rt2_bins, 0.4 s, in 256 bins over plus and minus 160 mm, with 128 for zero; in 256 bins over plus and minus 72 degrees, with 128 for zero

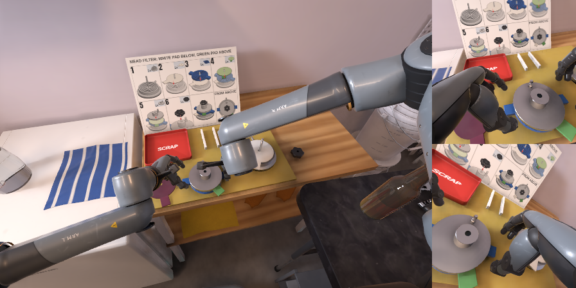R 495 -77 63, -1 1 -100, 99 -12 -1, 60, tips 17 8 124, 27 85 125, 6 85 125, -13 40 66. L 476 73 62, 7 -50 -86, -96 -26 8, 40, tips 17 -8 124, 27 -85 125, 6 -44 75, -13 -40 67. Base. Head -5 50. Camera 127 -7 627, 64 -6 -77, -9 -100 0

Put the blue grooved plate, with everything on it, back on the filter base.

0 128 129 104 128 128 127 188 128 137 128 127 115 128 128 115 128 128 128 128 128 129 104 128 128 127 211 128 120 128 127 141 128 128 128 128 128 128 128 128 128 128 128 128
